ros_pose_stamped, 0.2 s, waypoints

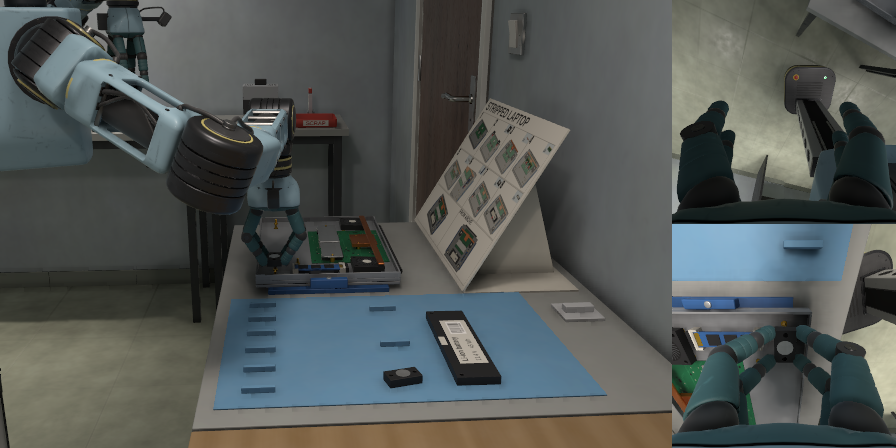R 375 -202 51, 0 0 -100, -93 36 0, 19, tips 19 -15 131, 19 19 131, -19 18 131, -19 -17 131. L 239 223 307, 0 0 -100, 0 -100 0, 112, tips 19 66 131, 19 -66 131, -19 -66 131, -19 66 131. Base. Camera -30 -1238 427, 43 86 -28, 90 -44 0
right_pose: {position: {x: 0.3746, y: -0.2019, z: 0.0512}, orientation: {x: -0.564, y: 0.826, z: -0.001, w: 0.001}}
right_gripper: {position: 0.0186}
right_thumb: {thumb_x: 0.0185, thumb_y: -0.0155, thumb_z: 0.1308}
right_index: {index_x: 0.0186, index_y: 0.0193, index_z: 0.1311}
right_middle: {middle_x: -0.0186, middle_y: 0.0178, middle_z: 0.1312}
right_ring: {ring_x: -0.0186, ring_y: -0.0170, ring_z: 0.1309}
left_pose: {position: {x: 0.2388, y: 0.2228, z: 0.3067}, orientation: {x: -1.000, y: 0.000, z: 0.001, w: 0.000}}
left_gripper: {position: 0.1117}
left_thumb: {thumb_x: 0.0185, thumb_y: 0.0661, thumb_z: 0.1310}
left_index: {index_x: 0.0186, index_y: -0.0661, index_z: 0.1311}
left_middle: {middle_x: -0.0186, middle_y: -0.0661, middle_z: 0.1311}
left_ring: {ring_x: -0.0186, ring_y: 0.0661, ring_z: 0.1310}
base: {forward: 0.0000, left: 0.0000, turn_left: 0.000}

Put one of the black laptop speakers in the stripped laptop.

right_pose: {position: {x: 0.3746, y: -0.2026, z: 0.0518}, orientation: {x: -0.568, y: 0.823, z: -0.001, w: 0.000}}
right_gripper: {position: 0.0038}
right_thumb: {thumb_x: 0.0185, thumb_y: -0.0054, thumb_z: 0.1269}
right_index: {index_x: 0.0186, index_y: 0.0021, index_z: 0.1248}
right_middle: {middle_x: -0.0186, middle_y: 0.0006, middle_z: 0.1244}
right_ring: {ring_x: -0.0186, ring_y: -0.0013, ring_z: 0.1248}
left_pose: {position: {x: 0.2387, y: 0.2227, z: 0.3067}, orientation: {x: -1.000, y: 0.000, z: 0.001, w: 0.000}}
